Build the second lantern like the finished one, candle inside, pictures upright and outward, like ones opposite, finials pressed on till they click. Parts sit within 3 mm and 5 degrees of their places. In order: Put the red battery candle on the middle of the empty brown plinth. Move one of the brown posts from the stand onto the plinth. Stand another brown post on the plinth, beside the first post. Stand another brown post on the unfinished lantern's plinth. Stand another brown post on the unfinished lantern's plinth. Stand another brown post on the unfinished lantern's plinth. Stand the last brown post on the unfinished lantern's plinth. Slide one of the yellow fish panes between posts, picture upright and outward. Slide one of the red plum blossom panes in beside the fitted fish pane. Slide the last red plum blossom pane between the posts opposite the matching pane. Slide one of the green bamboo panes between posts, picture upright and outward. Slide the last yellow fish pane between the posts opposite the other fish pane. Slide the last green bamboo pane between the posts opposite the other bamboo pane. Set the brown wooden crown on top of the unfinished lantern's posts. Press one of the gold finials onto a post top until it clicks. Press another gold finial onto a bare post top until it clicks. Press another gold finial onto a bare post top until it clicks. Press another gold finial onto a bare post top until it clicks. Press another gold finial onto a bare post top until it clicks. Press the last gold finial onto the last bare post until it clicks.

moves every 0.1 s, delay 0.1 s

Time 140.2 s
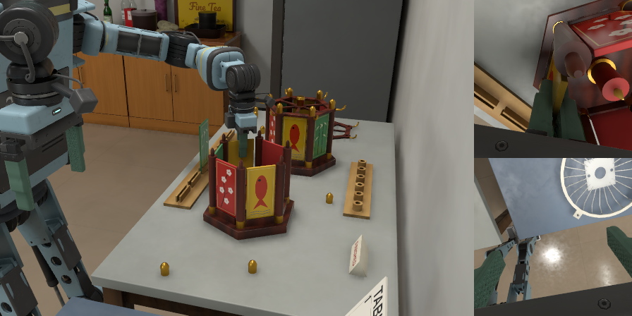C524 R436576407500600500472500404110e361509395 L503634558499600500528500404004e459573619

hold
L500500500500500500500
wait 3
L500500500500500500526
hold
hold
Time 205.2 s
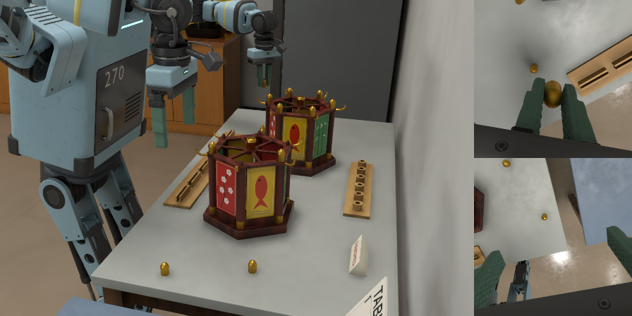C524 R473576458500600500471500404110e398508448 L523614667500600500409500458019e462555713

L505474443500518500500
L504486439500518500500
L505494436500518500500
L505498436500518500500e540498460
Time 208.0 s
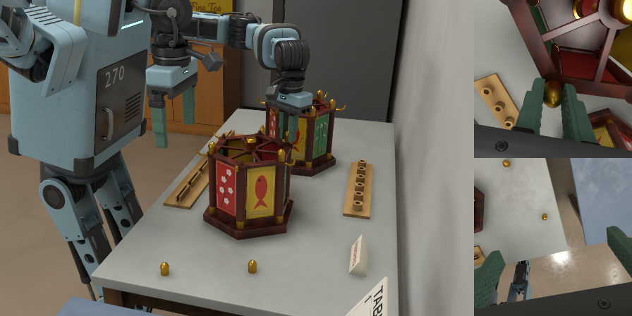C524 R473576458500600500471500404110e398509448 L533616543500600500435500576019e505559615

hold
L501505500
L501509500
L500510500
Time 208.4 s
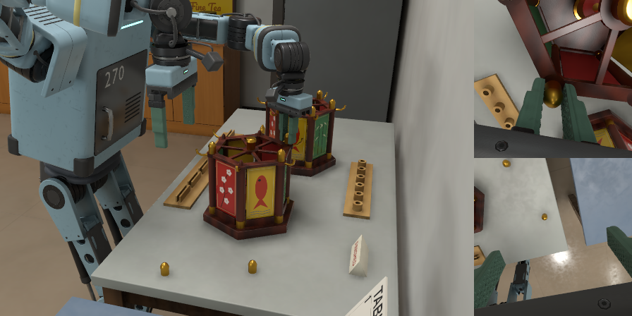C524 R473576458500600500471500404110e398508448 L533618543500600499435500576019e505560615

L500511500
L500512501
L501511501
L501505501
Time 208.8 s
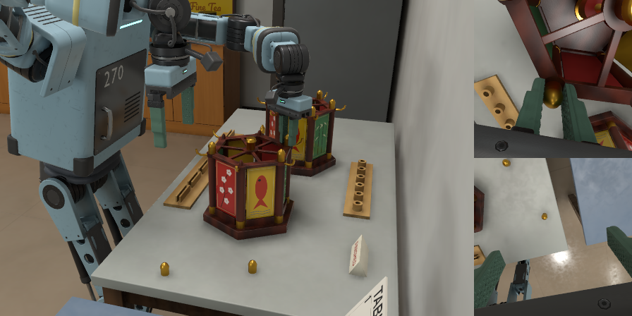C524 R473576458500600500471500404110e398508448 L533618543500600499435501576019e505560615

L500500501
L500499501
hold
L500499500
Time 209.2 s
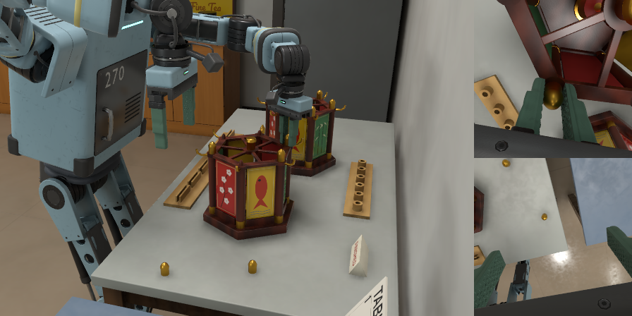C524 R473576458500600500471500404110e398509448 L533619543500600500435500576019e505560615

hold
hold
hold
L500500500500500500510
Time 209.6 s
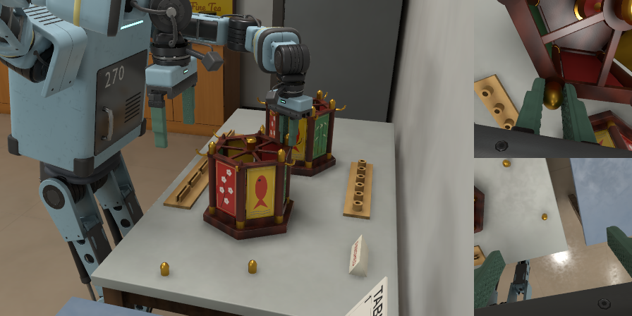C524 R473576458500600500471500404110e398509448 L533618543500600500435500576019e505560615

L500500500500500500509
hold
hold
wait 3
L499484500
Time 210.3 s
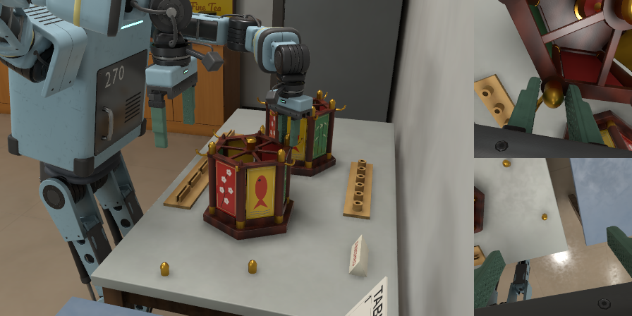C524 R473576458500600500471500404110e398509448 L533618543500600500435500576028e505560615

L499471500
L499477499
L499494500
hold
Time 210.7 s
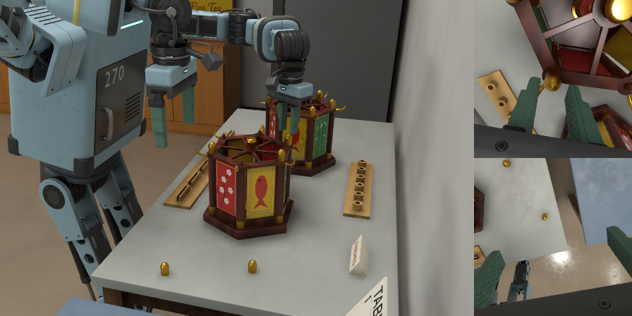C524 R473576458500600500471500404110e398508448 L533610543500600500435500576028e505556615

L501500500
L500500500500500500472
hold
hold
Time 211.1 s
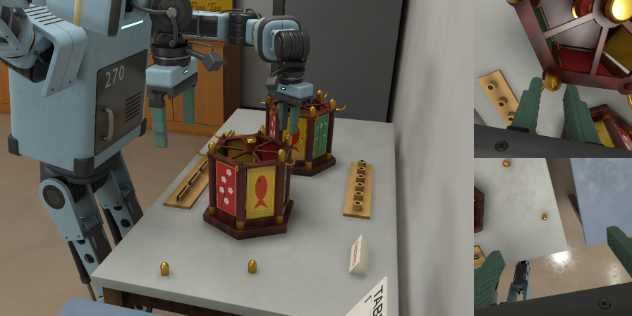C524 R473576458500600500471500404110e398508448 L533610543500600500435500576010e505556615

hold
hold
hold
L500504500
L501508500
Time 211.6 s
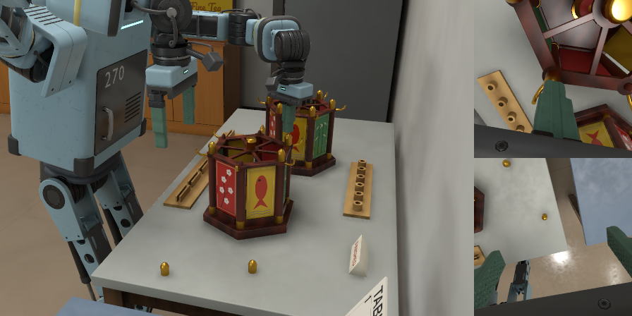C524 R473576458500600500471500404110e398509448 L533610543500600500435500576000e505556615

L501511500
L500511500
L500514500
L501516500
